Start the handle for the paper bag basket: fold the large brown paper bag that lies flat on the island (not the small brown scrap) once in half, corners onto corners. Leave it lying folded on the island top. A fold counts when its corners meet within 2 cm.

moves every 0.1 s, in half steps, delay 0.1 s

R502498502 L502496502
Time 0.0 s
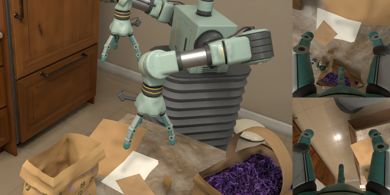C530 R489651588500600500527500404142t500418647i571541647m429541647e467606654 L518669480500600500473500596142t500582647i571459647m429459647e586592488

L497502505500496500500
L487508512500492500500
L469524522500482500500
L448540536500472500500
R501498504 L431556547500462500500
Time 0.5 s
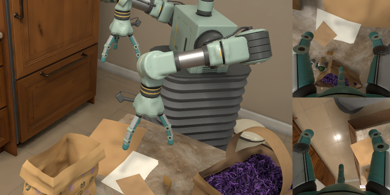C530 R489651588500600500527500404142t500418647i571541647m429541647e467606654 L516671481500600500469500595142t500582647i571459647m429459647e584592488

L420564553500456502500
L420570553500456502500
L422574552500458502500
L434576546500464502500
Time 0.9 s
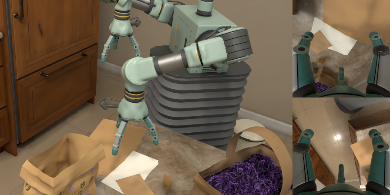C530 R489651588500600500527500404142t500418647i571541647m429541647e467606654 L504680488501600500449500586142t500582647i571459647m429459647e569593489

L448576536500470502500
L466566526500480502500
L483552515
L494532509
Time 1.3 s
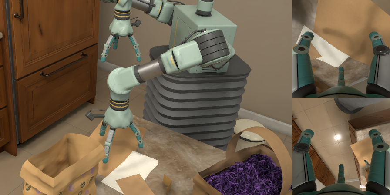C530 R489651588500600500527500404142t500418647i571541647m429541647e467606654 L494693494501600500435501576142t500582647i571459647m429459647e555597490

hold
hold
hold
hold
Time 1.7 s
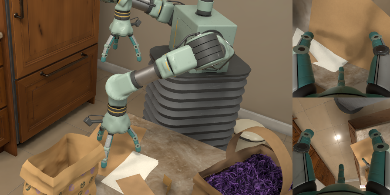C530 R489651588500600500527500404142t500418647i571541647m429541647e467606654 L493697495500600500433500575142t500582647i571459647m429459647e553599490

hold
hold
L504494503
hold
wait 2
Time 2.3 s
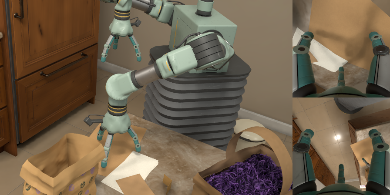C530 R489651588500600500527500404142t500418647i571541647m429541647e467606654 L494697495500600500434500575142t500582647i571459647m429459647e553599490

hold
L501502504
L501510504
L502520502500498500500
L502526502
L502526502
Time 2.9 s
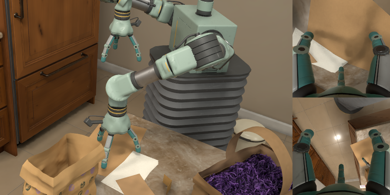C530 R489651588500600500527500404142t500418647i571541647m429541647e467606654 L494699495500600500433500575142t500582647i571459647m429459647e552600490

L502522502
L502514502
hold
L504506503
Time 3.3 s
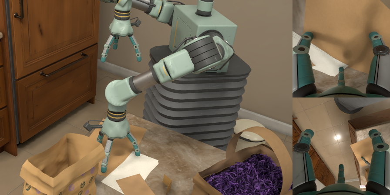C530 R489651588500600500527500404142t500418647i571541647m429541647e467606654 L493702495500600500433500574142t500582647i571459647m428459646e551602490

hold
hold
R495498495494500499500t500508500i493496500m507496500 L503506507500506502500
R488496489487500495500t500512500i490494500m510494500 L502506511500514502500m501501501
R476496479473500491500t500511500i491495500m509495500 L502506521500528502500
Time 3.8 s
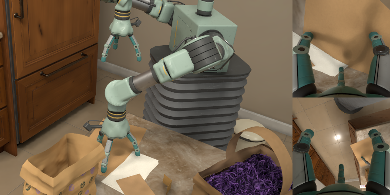C530 R489651588500600500528500404142t500420647i569540647m431540647e467606654 L493702495500600500433500574142t500582647i571458646m428458646e550602490

R465496471464498485500t500508499i491495499m509495499 L502508529500538500500i500501500e489508502
R458496463458498483500t500506500i491495500m509495500 L503508535500546500500m503502501e489508502
R455494460455498481500t500505500i491495500m509495500 L504508540500548502500
R455494458453500482500t500506500i490494500m510494500 L508506540500550502500
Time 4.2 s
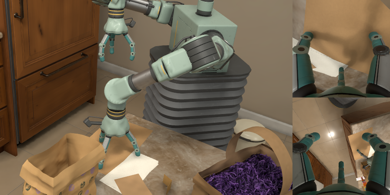C530 R484651583507598484528482405114t500434647i556532647m444532647e465613658 L493702499500600500447500585142t500582647i571459646m427458646e549602490

R454496456453500482500t500507500i490494500m510494500 L511506539500552500500i499501501m504502502
R453496458453500482500t500508500i490494500m510494500 L513506539500552500500m505503503
R453496458453498482500t500508500i491495500m509495500 L515506538500552500500m506503503
R453496458453498482500t500508500i496498500m504498500 L517506536500550500500t500501500
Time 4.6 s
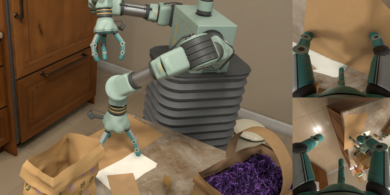C530 R477650575517590460525457413090t500442647i544525647m456525647e462626663 L493702504500600500471500596142t500582647i572459646m426458645e549601491

R453498458453498480500t500508500i497498500m503498500 L520506535500550500500m507503503
R454498456453500480500t500508500 L519506528500542500500i498501501m508504503
R454498456453500480500t500502500i493496499m507496499 L516506524500534500500
R456498456453500482500t500512498i481489495m519489495 L511504515497520495500i498500501
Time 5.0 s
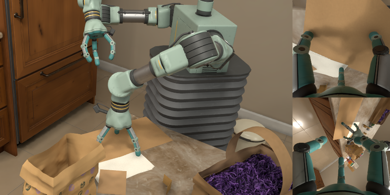C530 R470649568526575439520434428076t500452647i539522647m461522647e462639665 L495702510500600500497500600142t500582647i572460647m427458646e548599492

R453498458453500482500t500504499i496498499m504498499 L506502509494512491500m508503504
R453498458453500482500t500501500i506504501m494504501 L496502507494504491500i498500501
R454498456453500482500t500496501 L486504509
R456500456453500482500 L473504511497502495500m498499499
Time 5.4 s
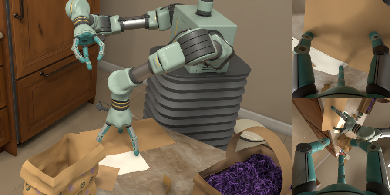C530 R463648560534554423513416447060t500458646i531518645m469518645e464652663 L496702511502600498505502600142t500582647i571459647m433461649e546598494

R456500454453498482500 L463506511m495498498
R456500456455498483500 L465506509t500499500i500501500
R457500459456500483500i501500500m499500500 L472506507t500499500m497499498
R466500467464500485500 L485506505i501501499
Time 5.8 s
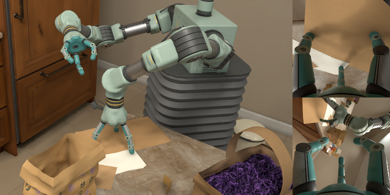C530 R456648552539529413504405470071t500456647i537522646m463522646e468662656 L491702512503600497506503600142t500583646i569459647m431460648e541598496

R476500477474502489500 Li502501499
R488498487
Lt500498501i502501500
hold
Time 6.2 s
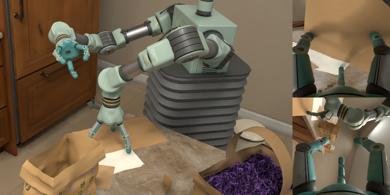C530 R451648547540512409497401486072t500456647i538522646m462522646e471666650 L489702513503600497506503600142t500583646i570459646m430459647e539599497

Li502501500
hold
Lt500498501
R502498502
hold
R501494504
hold
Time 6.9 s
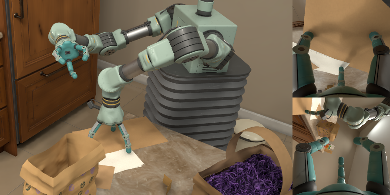C530 R451648547540511409497401487072t500456647i538522646m462522646e471666650 L489702513503600497506503600142t500582646i571459646m429459646e539599497

R503494505
hold
hold
hold
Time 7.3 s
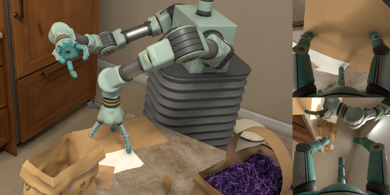C530 R451647547540511409497401487072t500456647i538522646m462522646e471666650 L489702513503600497506503600142t500582647i571459646m429459646e539599497

L502494502
L502484500498496498500t500497501
L502472500500488498500i500500501
L503464496502476500500i499500500
L503468484504464503500t500501499
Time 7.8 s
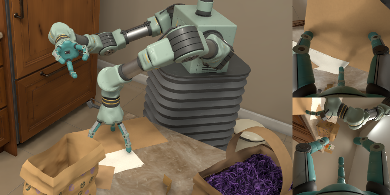C530 R451647547540511409497401487072t500456647i538522646m462522646e471666651 L489701512504600497505503600142t500580647i572459646m429459646e539598497

L504478470505456505500t500502499i499500500e529510479
L502488458505452507500i500499500
R502498502 L502494449507450507500
L500494447507448507500
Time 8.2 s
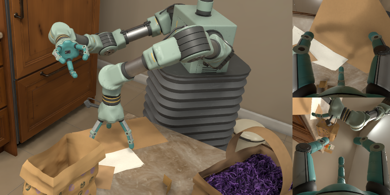C530 R451647547540511409497401487072t500456647i538522646m462522646e471666651 L489697509502600501483500599142t500581647i571459647m429459646e544597495

L502496447507448505500
L502498451507450505500
L503506456505454505500
L502518468505462505500
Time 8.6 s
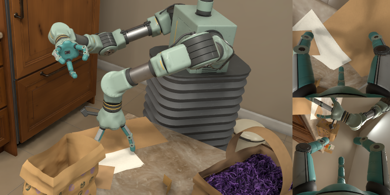C530 R451647547540511409497401487072t500456647i538522646m462522646e471666651 L489697500498600505456495590142t500581646i571459647m429459646e550600491

L504528482503472505500
L503528495502484502500
L502522500
L504510499500494500500
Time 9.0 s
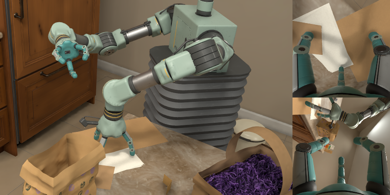C530 R451647547540511409497401487072t500456647i538522646m462522646e471666651 L489701496495600507441492580142t500581646i571459647m429459646e552603489

L510504492500490500500
L520504480500478500500
L531504469500468500500
L540504463500460500500
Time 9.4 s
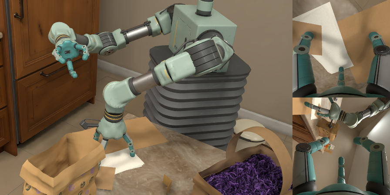C530 R451647547540511409497401487072t500456647i538522646m462522646e471666651 L489701495495600506437492577142t500581646i571459647m429459646e552604489

L546504462502456502500m500499501e545514480
L548504463502454502500e551516480
L550504463502454502500
L547506469500454500500
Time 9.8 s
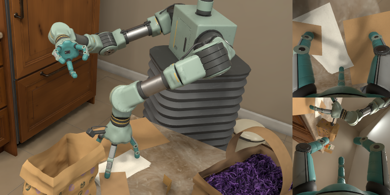C530 R451647547540511409497401487072t500456647i538522646m462522646e471666651 L495701489493600505421492561142t500582646i571459647m428460647e559604486

L544506474500456500500m500498500
L534506484500464500500
L526504491500474502500
L519500498
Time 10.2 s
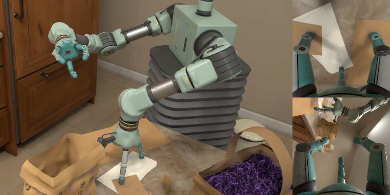C530 R451647547540511409497401487072t500456647i538522646m462522646e471666651 L501701484493600503409492541142t500582646i571460647m429459647e566605484

L512490500i501499499m500499499
L508474502
L504458503i501499499m500499499
L501450504m500500499
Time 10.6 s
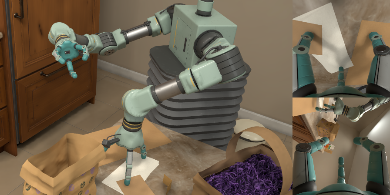C530 R451647547540511409497401487072t500456647i538522646m462522646e471666651 L503701483492600503407492535142t500582646i571459646m429458647e569605484

L503454505i500500501m500501500
hold
L504482503
hold
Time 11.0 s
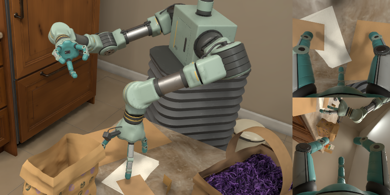C530 R451647547540511409497401487072t500456647i538522646m462522646e471666651 L503694483492600503407491535142t500582646i572458646m429459646e571602485

hold
L502496502
hold
L510498512498498500500
L523500529496494497500
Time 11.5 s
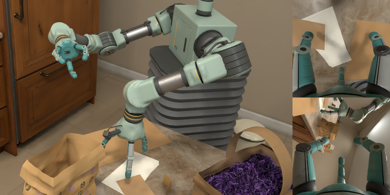C530 R451647547540511409497401487072t500456647i538522646m462522646e471666651 L503693483492600503407491535142t500582646i572459647m429459646e571601485

L542502553495490495500
L562504580491484492500e516484503
L578504599490482490500
L586506609488478489500
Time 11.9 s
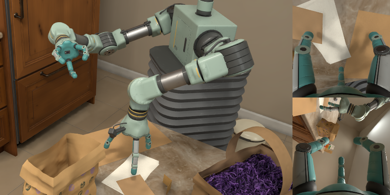C530 R451647547540511409497401487072t500456647i538522646m462522646e471666651 L508694489494600500405494531142t500582646i572459647m429459646e573600485

L585508607490480490500
L575516595492482490500
L557526573493486493500
L536536544
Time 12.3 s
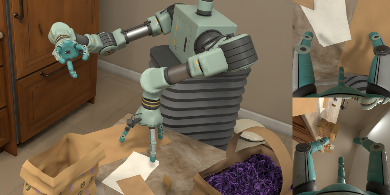C530 R451647547540511409497401487072t500456647i538522646m462522646e471666651 L521696506500600494402501521142t500582646i572459647m429459646e574596486

L518536522
L506528509
L501516506
L497508505500502500500
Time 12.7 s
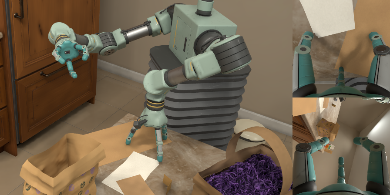C530 R451647547540511409497401487072t500456647i538522646m462522646e471666651 L525701511502600492401504517142t500582646i572459647m429458646e570598486

L491506506500506500500
L480506508498510502500
L476506509498512502500t500501500m499503501
L476506509498512500500
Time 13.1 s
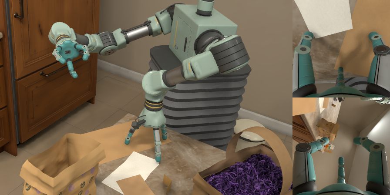C530 R451647547540511409497401487072t500456647i538522646m462522646e471666651 L524702512502600493402504519142t500581647i572459647m429457646e568598486

L482500507m501504502
L491490504t500503500m502504502
L500482500496496499500
L511474496496486501500t500502499m503503501
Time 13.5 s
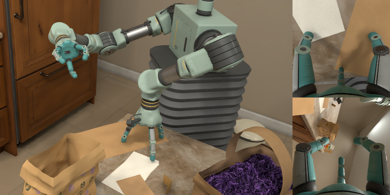C530 R451647547540511409497401487072t500456647i538522646m462522646e471666651 L521702513502600493403504524142t500581647i572459647m427459646e565598487

L522472492498472502500m501500500
L533476490499462504500t500499500m500498500
L537482487499454504500m499498499
L540488486501450504500
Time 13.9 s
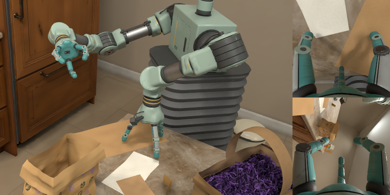C530 R451647547540511409497401487072t500456647i538522646m462522646e471666651 L523698512502600492401503513142t500583646i572459647m429460647e570596487

L540488486501448504500
L540490486502448502500
L540488486500450502500
L542490486500450502500
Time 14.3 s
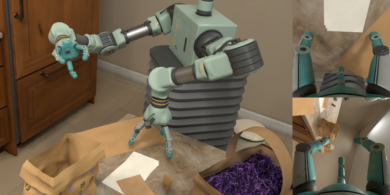C530 R451647547540511409497401487072t500456647i538522646m462522646e471666651 L529697509501600494401500485142t500582647i572459647m429460647e580600484

L542490486499450504500
L541490488499448504500
L537490487499452504500
L531490490500460502500
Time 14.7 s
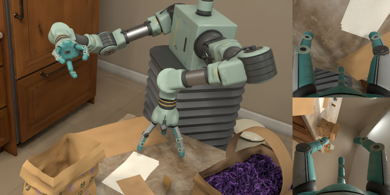C530 R451647547540511409497401487072t500456647i538522646m462522646e471666651 L535695506501600494409499458142t500582647i571459647m429459647e591604484

L524492493500472500500
hold
L508496500500494500500
hold
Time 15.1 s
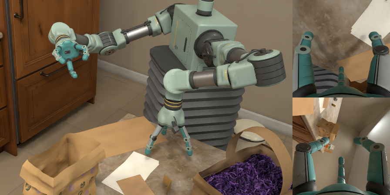C530 R451647547540511409497401487072t500456647i538522646m462522646e471666651 L539695505501600495418498442142t500582647i572459647m429459647e597605484

hold
hold
hold
R504498503
R504504503e502506490 L502496502e500508500
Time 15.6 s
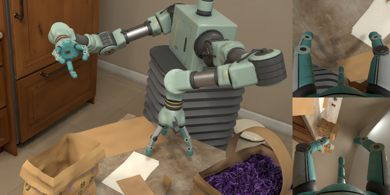C530 R451647547540511409497401487072t500456647i538522646m462522646e471666651 L539695504501600495419498442142t500582647i572459647m429459647e597605484

R504510503e502512490 Le502508502
R504516503e502518492 Le503510505
R502520502e499522494 Le503508507
R501526504e499526494 Le504510509
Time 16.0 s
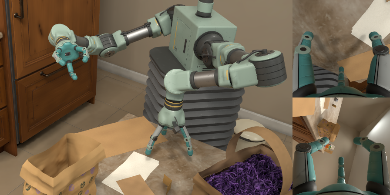C530 R451650547540511409497401487072t500456647i538522646m462522646e472668650 L539695505501600495419498442142t500582647i572459647m429459647e598605484

R501532504e499532494 L504494503e506512509
R501536504e499538496 Le508514512
R504542503e499542496 Le509516514
R504546503e499546496 L502496502e509518516
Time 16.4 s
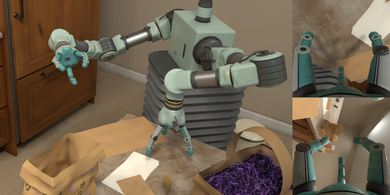C530 R451655547540511409497401487072t500456647i538522646m462522646e472673650 L539694505501600494419498442142t500582647i572459647m429459647e599607486

R504548503e499548496 Le509520516
R502550502e499550496 Le509520516
R502554502e501552496 Le509522516
R502556502e501552496 Le509522518
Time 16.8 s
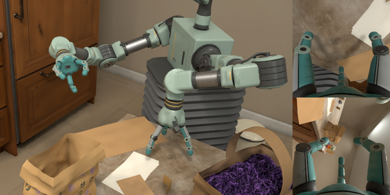C530 R451664547540511409497401487072t500456647i538522646m462522646e472681650 L539694505501600495419498442142t500582647i572459647m429459647e601610489

R504558503e501554496 Le509524518
R504558503e501554496 Le509524518
R501556504e501554496 Le509526518
R501554504e501552496 Le507526518
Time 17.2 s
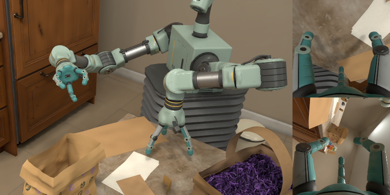C530 R451673547540511409497401487072t500456647i538522646m462522646e472690650 L539694505501600495419498442142t500582647i571459647m429459647e603613492

R501550504e501550496 Le507526518
R504548503e499548494 Le504524519
R504546503e499548494 Le504524519
R504544503e499546496 Le504526519
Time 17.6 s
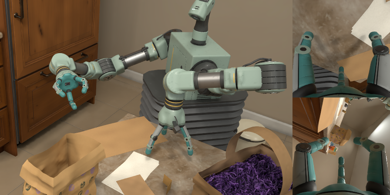C530 R451682547540511409497401487072t500456647i538522646m462522646e472699650 L539694505501600495419498442142t500582647i572459647m429459647e605617495

R502542502e497546495 L502498502e504526519
R502538502e497542495 Le504528519
R502532502e497538495 Le501524516
R502526502e499530496 Le500518512
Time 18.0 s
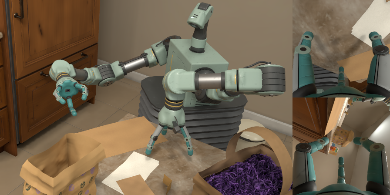C530 R451689547540511409497401487072t500456647i538522646m462522646e472707650 L539694505501600495419498442142t500582647i571459647m429459647e607621498

R502520502e499522496 L502498502e498514508
R502516502e501516496 Le497510505
hold
hold
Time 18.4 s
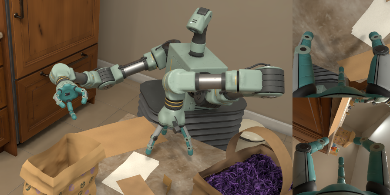C530 R451693547540511409497401487072t500456647i538522646m462522646e471711650 L539694505501600495419498442142t500582647i572459647m429459647e608624500

hold
hold
R505506495498498502500t500505500i496498500m504498500 L502506502
R509516485 L502516500
R513534468497496504500t500505500i496498500m504498500 L502528500
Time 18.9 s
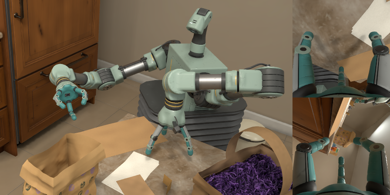C530 R451693547540510409497401487068t500458647i536521646m464521647e471712650 L539695505501600495419498442142t500582647i572459647m429459647e608624500

R517548455497494505500t500505500i496498500m504498500 L500536500
R520554443497494505500t500505500i496498500m504497500 L500534500500500498500
R524550440497494505500t500505500i496497500m504497500 L500530502
R524536444t500505500i496497500m504498500 L502520502
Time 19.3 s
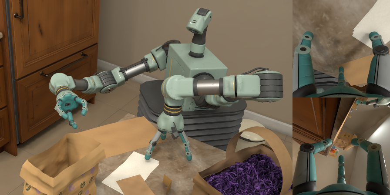C530 R453701539543510410500401489057t500465647i532519647m468518647e474712644 L539700504502600495419498442142t500582647i572459647m429459647e607626498

R525522448t500505500i496498500m504498500 L502514502
R526510452500500502500t500505500i496498500m504498500
R526506452t500505500i496498500m504498500
R523504456t500505500i496498500m504498500 Lm501500501
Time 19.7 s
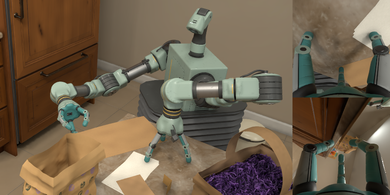C530 R457705530544510411501401490045t500471647i527516646m473516646e477712636 L539702504502600496419499442142t500582647i572459647m428459646e606628497

R520502461t500505500i496498500m504498500
R516500471t500505500i496498500m504498500
R514498482t500505500i496498500m504498500
R508498491t500505500i496497500m504497500
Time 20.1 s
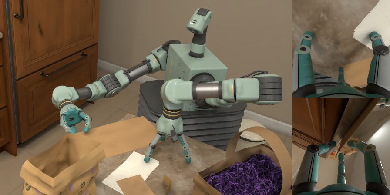C530 R460706524544510411501401490034t500478647i523513646m477513647e479710631 L539702504502600497419500442142t500582647i572459647m428458646e606628497

R505498497t500505500i496497500m504497500
Rt500505500i496497500m504497500 Lm502501502
Rt500505500i496498500m504498500
Rt500505500i496498500m504498500 Lm502502502
